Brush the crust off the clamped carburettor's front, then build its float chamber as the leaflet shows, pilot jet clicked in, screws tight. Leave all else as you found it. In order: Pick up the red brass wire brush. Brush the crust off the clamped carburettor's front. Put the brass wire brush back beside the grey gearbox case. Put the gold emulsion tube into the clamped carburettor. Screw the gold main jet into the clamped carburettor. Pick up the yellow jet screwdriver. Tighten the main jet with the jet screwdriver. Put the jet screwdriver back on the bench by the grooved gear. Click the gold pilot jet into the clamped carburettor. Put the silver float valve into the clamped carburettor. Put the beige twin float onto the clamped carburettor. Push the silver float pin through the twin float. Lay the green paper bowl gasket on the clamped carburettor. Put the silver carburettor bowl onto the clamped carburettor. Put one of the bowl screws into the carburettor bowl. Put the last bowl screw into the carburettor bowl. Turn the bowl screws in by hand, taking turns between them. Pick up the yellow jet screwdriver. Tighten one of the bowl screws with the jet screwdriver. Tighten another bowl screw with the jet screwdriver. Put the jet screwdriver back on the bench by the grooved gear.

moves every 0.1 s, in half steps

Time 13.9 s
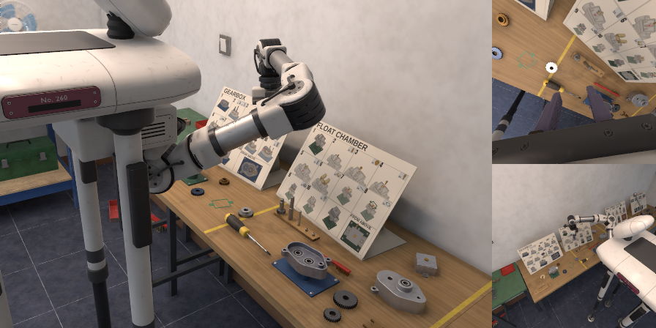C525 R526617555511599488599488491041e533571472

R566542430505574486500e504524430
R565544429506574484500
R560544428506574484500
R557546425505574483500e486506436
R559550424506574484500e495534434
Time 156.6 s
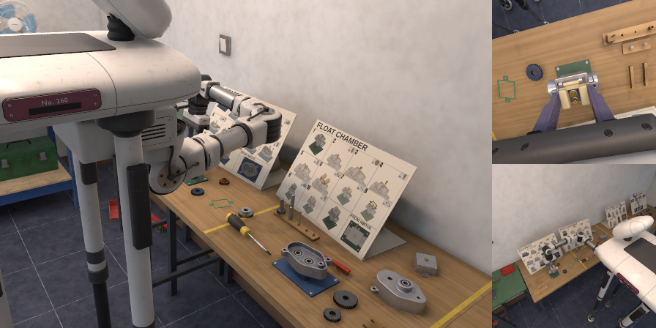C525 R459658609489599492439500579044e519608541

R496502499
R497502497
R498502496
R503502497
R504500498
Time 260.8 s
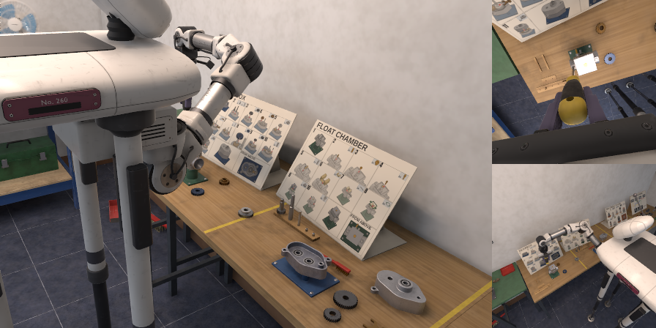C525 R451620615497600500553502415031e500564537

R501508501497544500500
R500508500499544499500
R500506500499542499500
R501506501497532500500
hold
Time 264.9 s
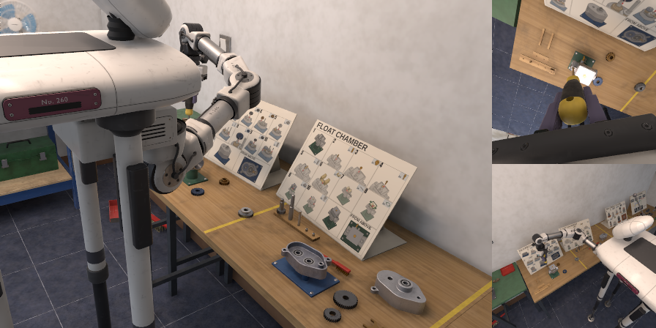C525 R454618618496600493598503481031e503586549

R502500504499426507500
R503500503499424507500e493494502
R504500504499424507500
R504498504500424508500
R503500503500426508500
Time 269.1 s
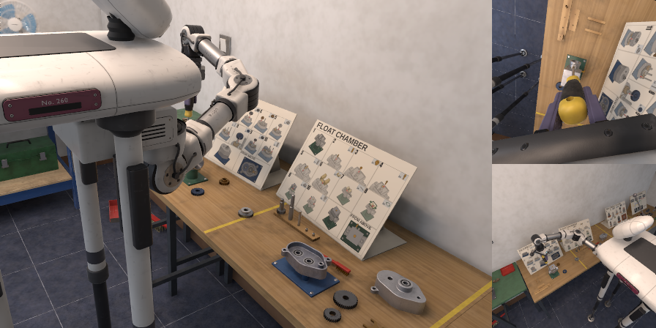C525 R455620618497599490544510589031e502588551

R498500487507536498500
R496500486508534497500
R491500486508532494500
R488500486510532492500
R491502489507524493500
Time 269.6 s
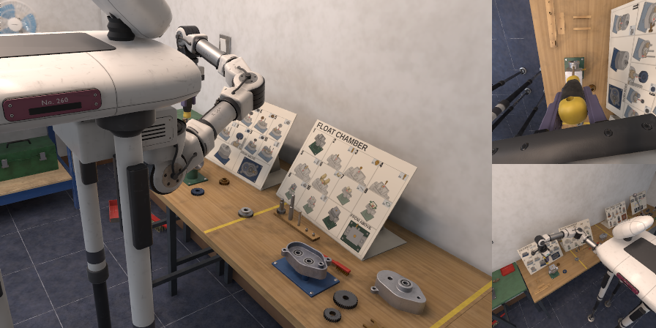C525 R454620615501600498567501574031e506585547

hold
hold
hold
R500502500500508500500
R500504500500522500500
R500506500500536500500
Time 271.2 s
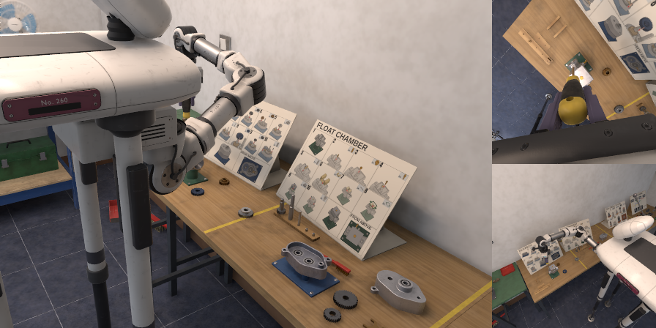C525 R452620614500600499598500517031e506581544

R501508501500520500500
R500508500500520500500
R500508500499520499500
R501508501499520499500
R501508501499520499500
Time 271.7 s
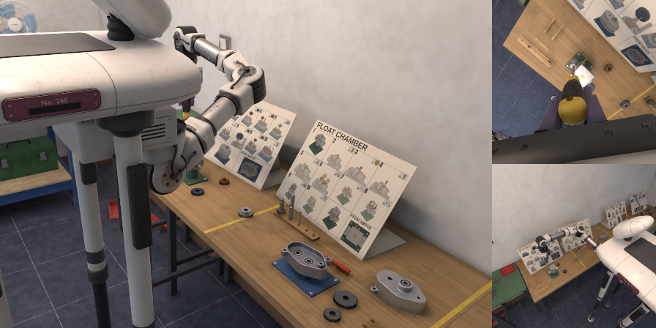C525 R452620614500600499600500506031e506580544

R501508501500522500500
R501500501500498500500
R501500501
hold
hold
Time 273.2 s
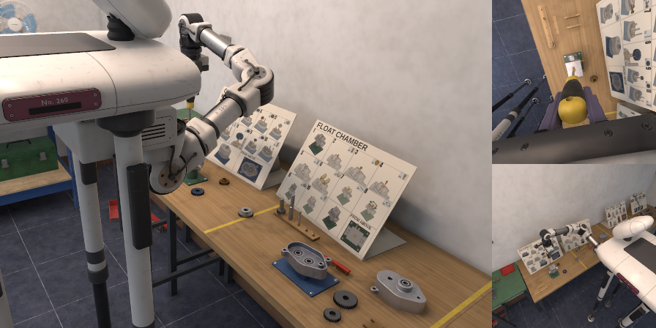C525 R458609607499600504574498567031e512579538

R523502472506422497500
R523504472506422497500
R524504471506422497500
R524504471505422494500e532506464
R523506472505424494500e529504465
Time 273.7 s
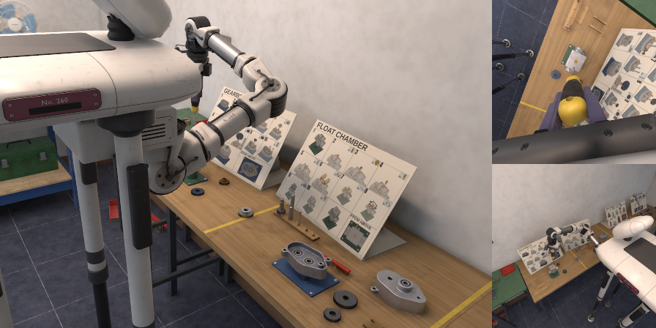C525 R464610600498600509515491599031e521584531

R521510473507424493500e528510469
R519518476505428494500e527504465
R509532490504450496500e519502474
R500542500
R495532506
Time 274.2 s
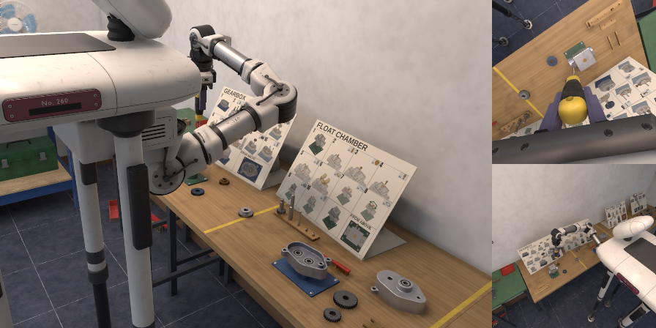C525 R467616596498599513467487593031e526586525

R497514503
R500500500500500500500
hold
R500500500
R499502501
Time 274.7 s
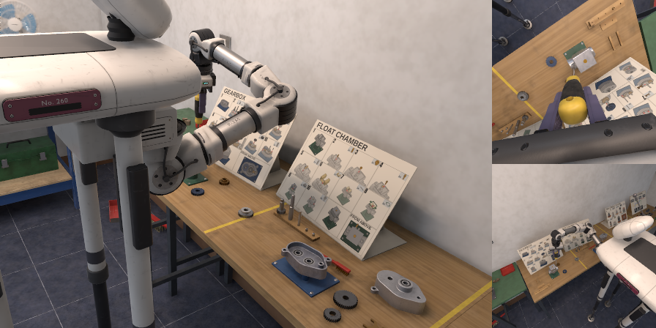C525 R467618596498599513467487593031e526587525

R494504503500504500500
R494506503500506500500
R494508503500506500500
R497508503500504500500
R499508501
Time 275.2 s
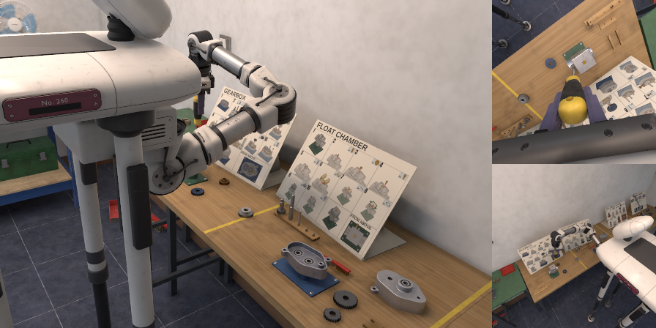C525 R466619597498599512470488595031e526587526

R500508500
R499510499
R500500500
hold
hold
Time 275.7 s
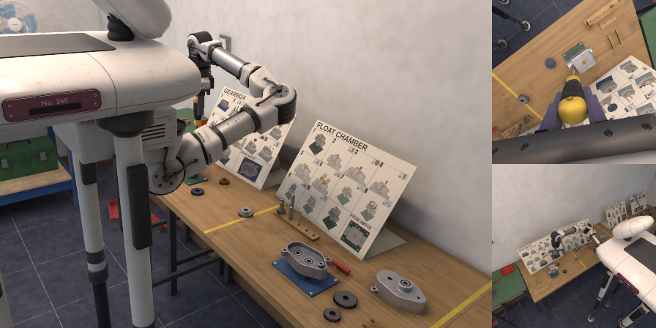C525 R466620597498599513470487595031e526587526

hold
hold
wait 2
R503500500
R504502501
R506502503
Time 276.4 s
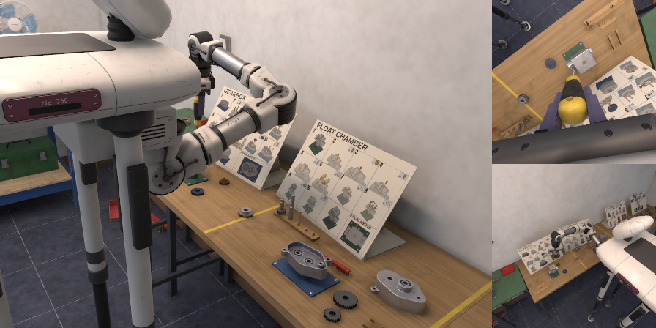C525 R466620597498599513470487595031e526587526

R506502503
R509502502
hold
hold
R503502503500496497500
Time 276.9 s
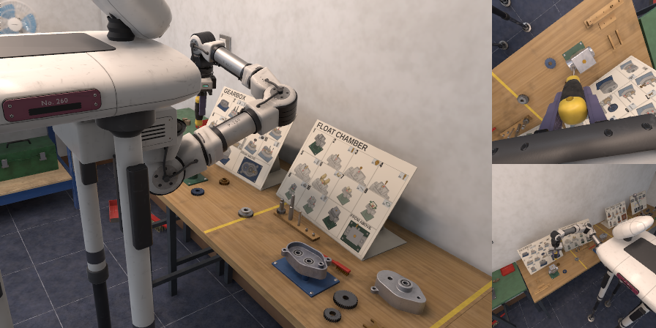C525 R467620597497599512470487595031e527588525

R503500503500484497500
R503502503500472497500
R503502503501466499500
R503502503500474497500
R499500501500498497500
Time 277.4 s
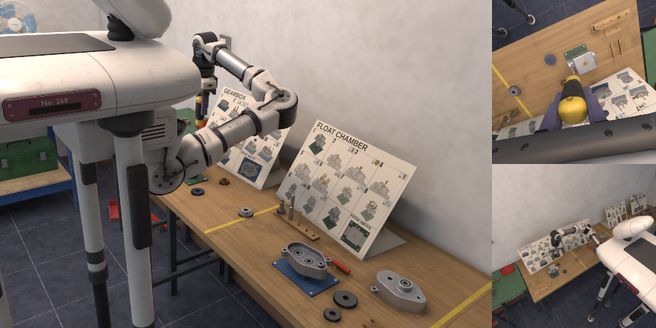C525 R467620598494599512452487587031e527590526

R496500502497520497500
R492500503496532496500
R492500506493536496500
R492502509491536495500
R493500510490534496500
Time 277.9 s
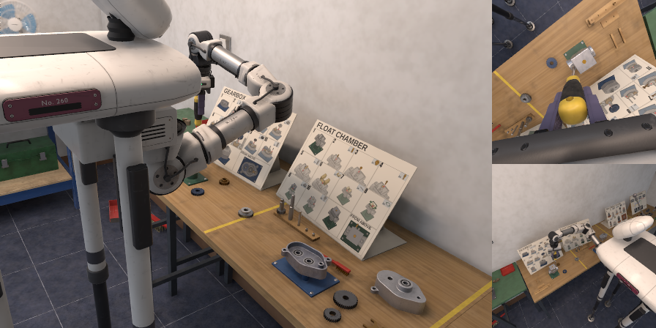C525 R466620599499600507474493596031e523586529

R494500513489532498500
R496502513489528498500
R498502509493518499500
hold
hold
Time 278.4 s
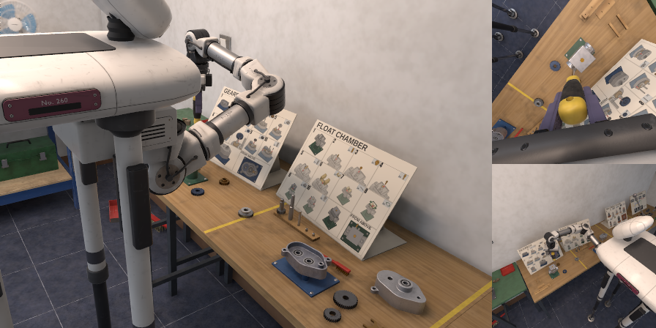C525 R465620601502600500492500600031e519583533

R500502500500506500500
R500504500500520500500
R500506500500534500500
R500506500500542500500
R500508500500544500500
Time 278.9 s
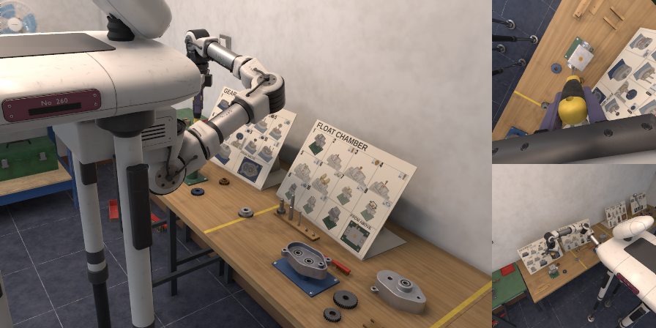C525 R465620601502600500511500599031e519582532

R500506500500544500500
R501506499500544500500
R500508500500546500500
R500508500500546500500
R500506500500546500500
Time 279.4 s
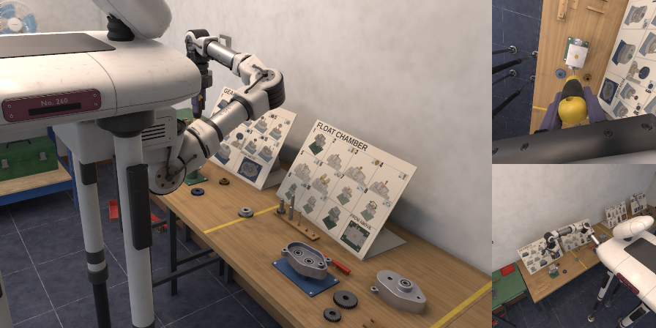C525 R465620601502600499545500589031e518579531

R500506500500544500500
R500506500500546500500
R500508500500546500500
R500508500500546500500
R500508500500542500500
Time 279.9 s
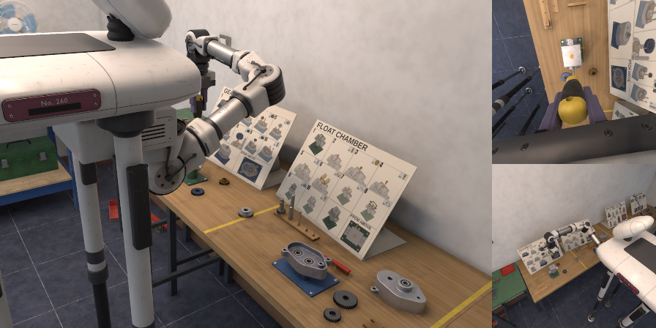C525 R464620600501600498574501568031e517576530

R500506500500534500500
R500506503500526500500
R500508503500520500500
R501508501500520500500
R501506501501520499500
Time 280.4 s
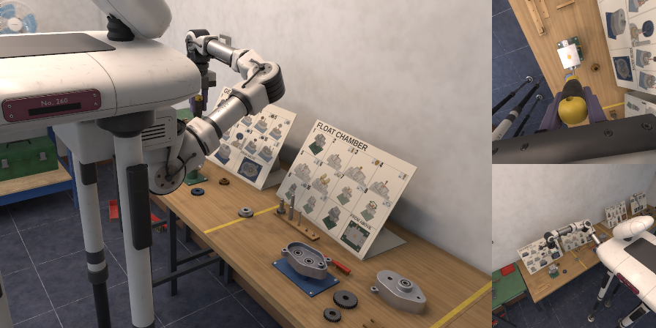C525 R464620600501600498585501553031e517574529

R501506501500520500500
R500508503500520500500
R501508501501520499500
R501506501501520499500
R501506501500520500500
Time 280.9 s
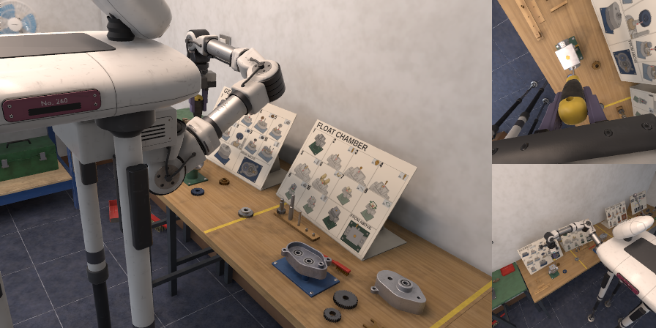C525 R464620600500600498590501543031e517573529

R500508503500520500500
R500508503500520500500
R500506503501520499500
R501506501500522500500
R501508501500522500500
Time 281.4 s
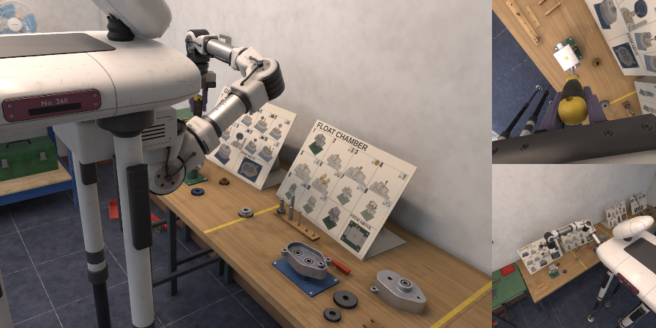C525 R464620600500600497595501531031e516572528

R501508501500520500500
R501506501500520500500
R501508501500522500500
R501500501500498500500
hold
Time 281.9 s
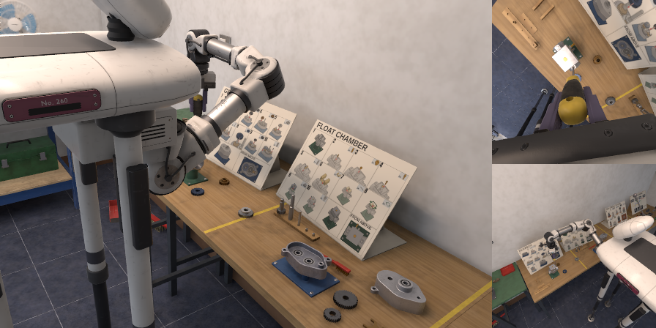C525 R464620600500600498597501523031e516571528

hold
hold
hold
R500474500e503512506
R504448493e508524512
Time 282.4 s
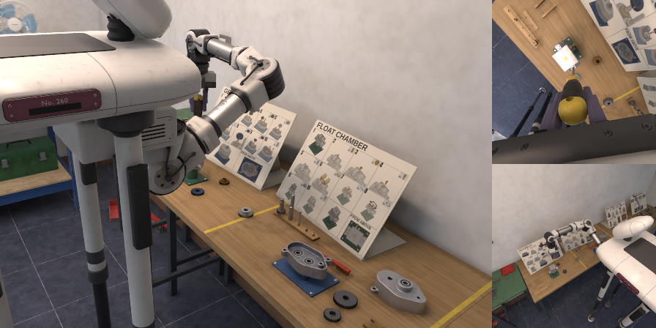C525 R464620600500600497597501525031e516572528

R517428469497496497500e513516498
R535432440491494495500e517494472
R552454413487490491500e530486446
R563484395485486489500
R567510388482484490500
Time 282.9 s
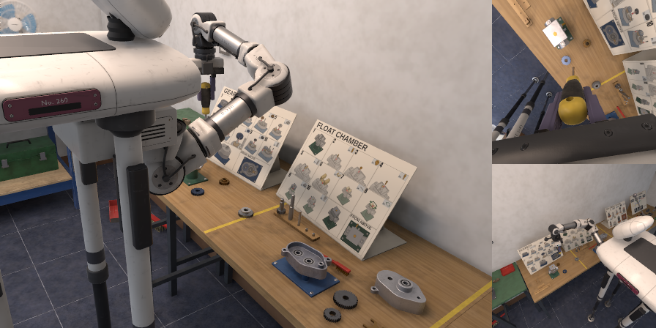C525 R474606585505599491595498532031e523573520

R567522385482486490500e544498410
R565528386482486490500e539500409
R564534388481486491500e538510410
R564542391481486491500
R564550394481488491500
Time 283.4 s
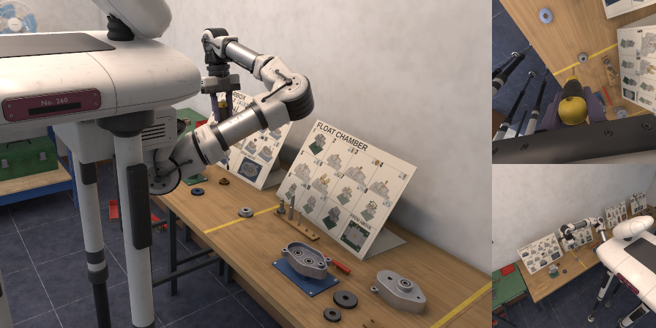C525 R488612559514597480590495542031e533575498

R562556396483488492500e525522407
R559560397483488492500e515512400
R556564400483488492500e501492395
R556568402481488494500e500502402
R554572408483490495500e497508408
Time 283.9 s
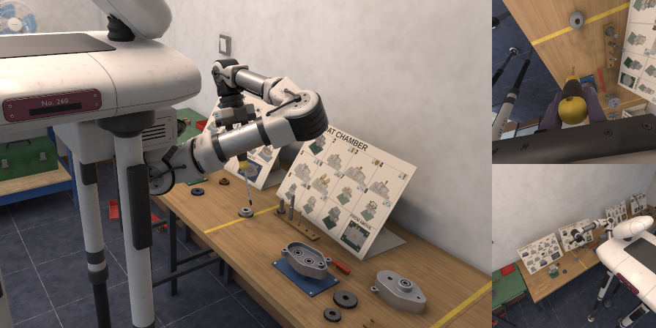C525 R505629531525591467585496553031e536578473

R552576413486490495500e497518414
R547578418486490495500e485496424
R540580429487492496500e487498440
R526570453491494498500
R510556480
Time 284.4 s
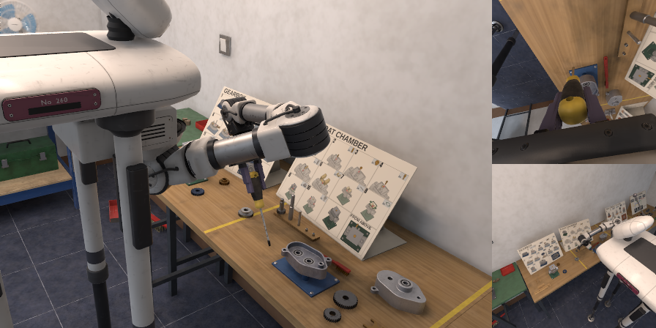C525 R515647513530586459581500559031e534580456

R501532496
R500512500
hold
hold
R500502500500502500506
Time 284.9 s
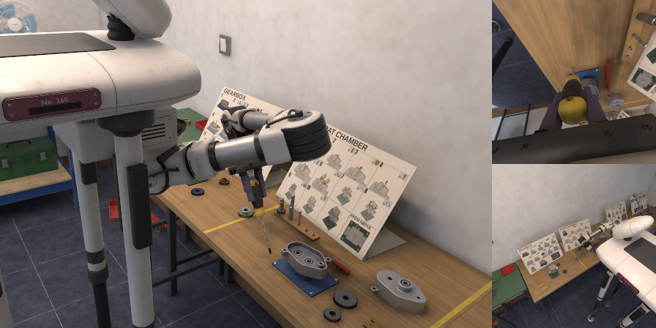C525 R516653512531586459580500560031e535582456

R500506500
R499506501
R499506504
R496508507499500499500
R492512512497500497500
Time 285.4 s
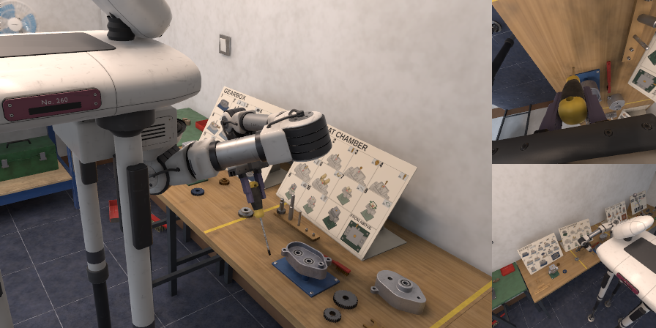C525 R516654513531586458581500559031e536583458

R481522524497500497500
R475534534497500497500
R472544540497500497500
R474550538494500497500
R476554535494500497500
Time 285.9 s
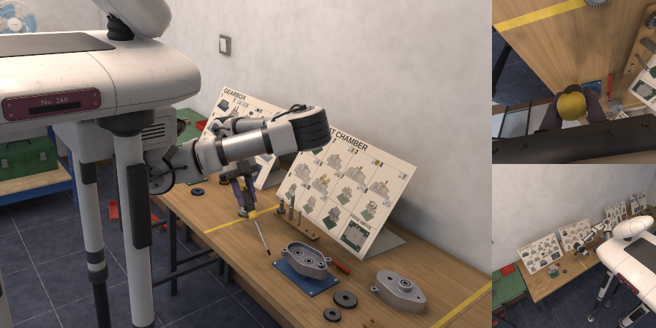C525 R510662521534582454581500559031e540586477

R477556531497498497500
R479558527497498497500e498514574
R481560524497500497500e491510575
R487562520497500497500e493520564
R488562516497500497500
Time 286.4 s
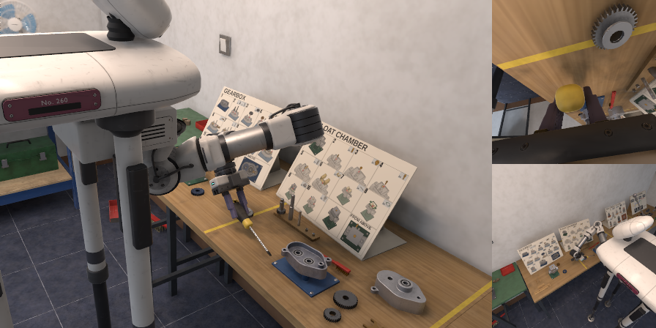C525 R505677527537578450581500559031e539591497

R491558513497500497500
R493550510497500497500
R496532504
hold
R500502500
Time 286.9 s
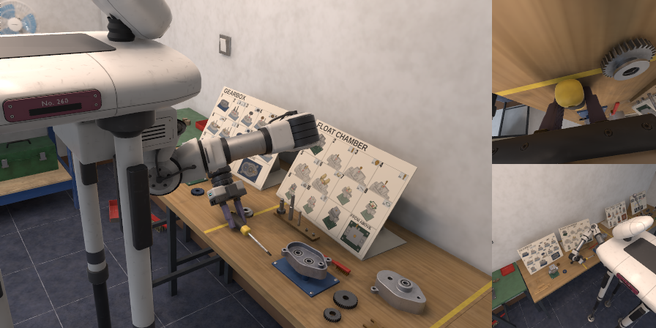C525 R504687529539576448580500559031e539599505

hold
hold
R500500500501500501512
hold
hold
hold
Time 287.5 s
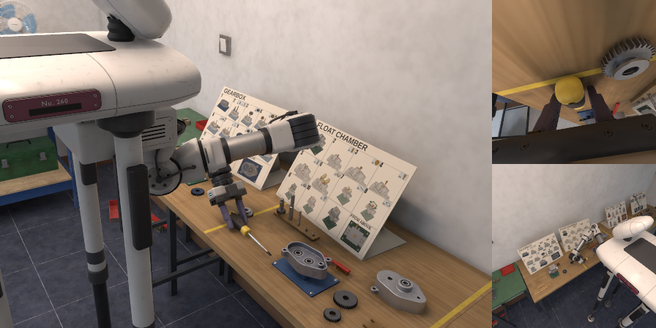C525 R504687529538577448581500559043e539598505

hold
hold
hold
hold
R492484512e488476519
R484466521500500500516e479454529
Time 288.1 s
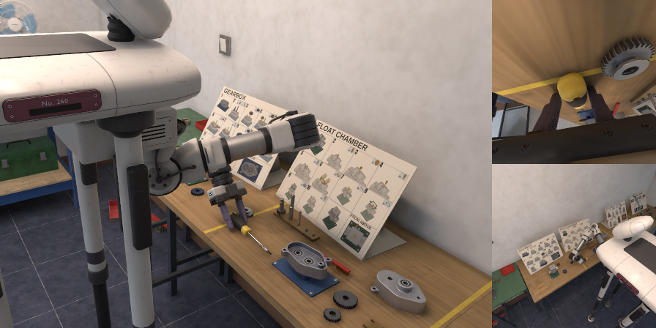C525 R504687529538577448581500559043e539597506

R479442529e476444527
R479426527e478444510
R485412519e483444492
R493412507
R500428500
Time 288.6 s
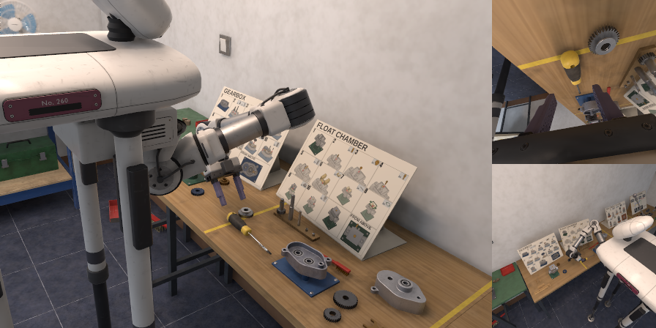C525 R499668535538577449580500559059e534583507

R501450499
R501474499
hold
hold
hold
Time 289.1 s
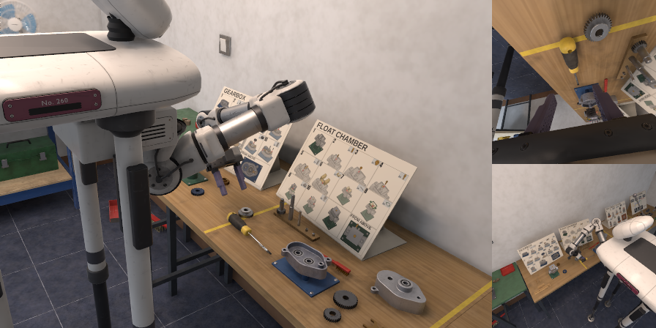C525 R499661535538577449580500559059e533578504

hold
hold
hold
hold
hold
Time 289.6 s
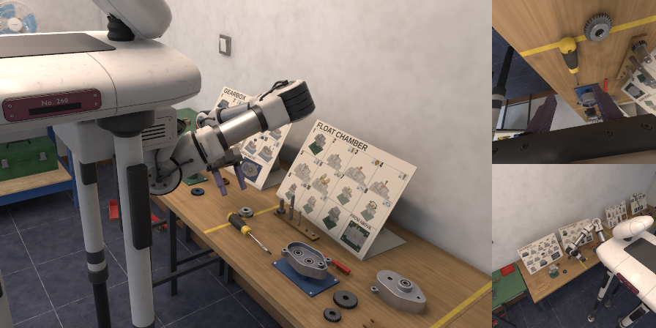C525 R499661535538577448581500559059e533578504

done
